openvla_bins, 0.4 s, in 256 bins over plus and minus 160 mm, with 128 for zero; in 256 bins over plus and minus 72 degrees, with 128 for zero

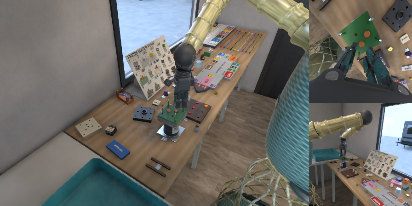R 120 -5 896, 1 78 62, -12 -62 78, 28. Base. Camera 744, 0 -78 -63

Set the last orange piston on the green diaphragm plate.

154 95 129 128 116 118 63 128 128 128
